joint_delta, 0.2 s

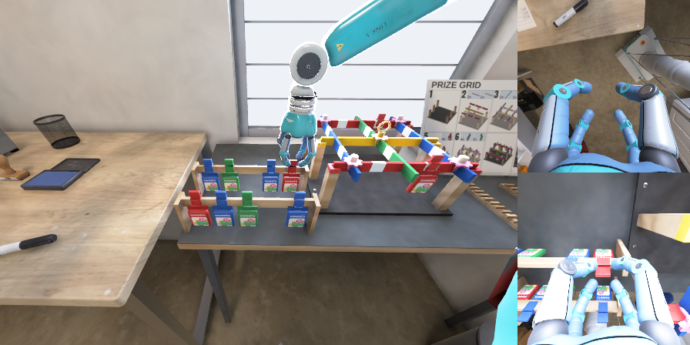R joints 70 64 -97 97 -95 57 36, 441 -334 876, 0 1 -100, -98 -22 0, 31, tips 0 -21 123, 23 0 123, 0 24 123, -22 0 123. L joints 84 78 -78 126 -82 81 -22, 366 283 1082, 0 0 -100, 6 -100 0, 48, tips 0 31 123, 31 0 123, 0 -31 123, -31 0 123. Torso joints 537. Base. Head -32 38. Camera 149 -46 1143, 67 -42 -62, -53 -85 0

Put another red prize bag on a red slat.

R493496499495494494501492t500505500i496500500m500496500r505500500 L500500500500500501500499t500500500i500500501m500500500r500500500
